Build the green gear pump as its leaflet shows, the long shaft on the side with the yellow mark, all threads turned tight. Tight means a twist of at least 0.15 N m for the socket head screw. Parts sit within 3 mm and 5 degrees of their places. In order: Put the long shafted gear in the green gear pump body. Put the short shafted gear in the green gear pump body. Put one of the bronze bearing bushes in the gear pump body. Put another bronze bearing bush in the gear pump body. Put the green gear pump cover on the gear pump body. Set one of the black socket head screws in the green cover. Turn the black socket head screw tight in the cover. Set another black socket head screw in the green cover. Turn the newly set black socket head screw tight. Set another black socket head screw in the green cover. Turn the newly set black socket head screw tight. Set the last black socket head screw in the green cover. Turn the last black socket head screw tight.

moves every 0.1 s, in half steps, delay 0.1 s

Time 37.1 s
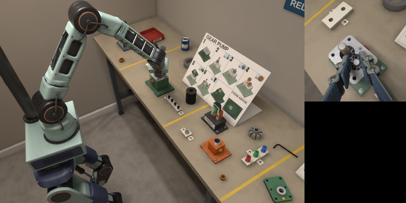C546 R498708509504579561600499495022e436592441

R499448501500500500508
R490446510500502500500
R475452526500504500526
R455466549500506500500
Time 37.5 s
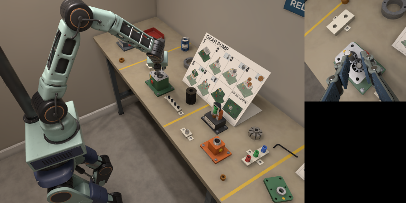C546 R497698509505579561600498494030e431588439

R439478569500510500500
R429488579500510500500
R427492577500510500500
R426494579501510501500
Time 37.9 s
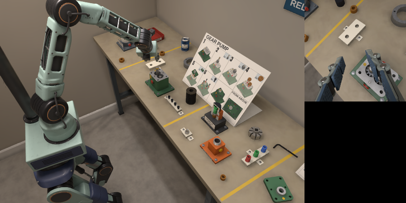C546 R485693523509579560599498488048e422584441

R427496580501510501500
R427500580500510500500
R429502579500512500500
R426504579500512500500
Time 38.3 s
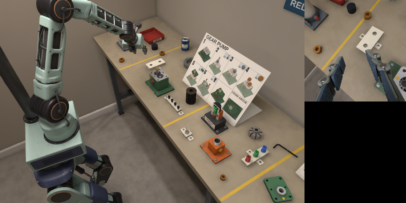C546 R469692541513579560598499480048e413584446

R429508579500510500500
R430514577500510500500
R432522576501510501500
R430534574501512501500
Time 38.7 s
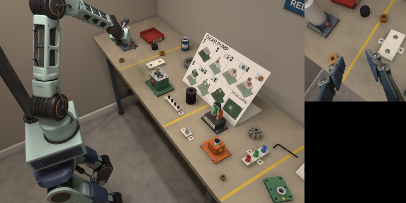C546 R451694560518579558596499471048e399589460

R436548569500512500500
R443564562501510499500
R457576550501510499500
R472584531501510501500
